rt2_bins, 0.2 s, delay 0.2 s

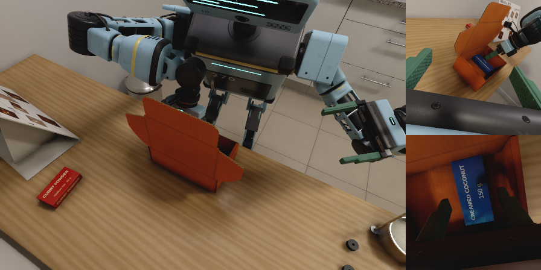R 452 -97 887, 34 -6 -94, -17 -99 0, 66. L 444 286 1062, 40 -89 -21, -86 -45 24, 110. Base. Camera 864 93 1474, -60 -17 -78, -32 95 4

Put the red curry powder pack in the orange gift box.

0 124 91 133 128 127 130 96 128 128 128 128 128 128 0 128 128 128
